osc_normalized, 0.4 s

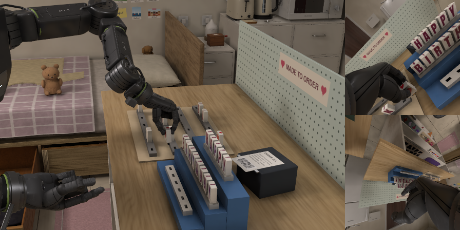R 453 -297 225, 94 22 25, 2 70 -71, 29, tips 12 11 104, 12 68 105, 5 37 62, -9 34 56, -18 33 50. L 525 203 109, 14 4 -99, -95 -29 -15, 10, tips 13 -26 105, 20 -49 105, 5 -48 106, -8 -35 47, -18 -35 43. Base. Camera 650 -930 627, -9 92 -38, 99 10 1

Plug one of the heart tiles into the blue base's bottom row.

[0.001, -0.005, -0.002, 0.000, 0.000, 0.000, 0.28, 0.000, 0.000, 0.000, 0.000, 0.000, 0.000, 0.000, 0.000, 0.000, 0.000, 0.000, 0.000, 0.000, 0.000, 0.000, 0.085, -0.389, -0.066, -0.001, 0.021, 0.017, 1.00, 0.000, 0.000, 0.000, 0.000, 0.000, 0.000, 0.000, 0.000, 0.000, -0.006, -0.006, -0.005, 0.000, 0.000, 0.000, 0.000, 0.000, 0.000]
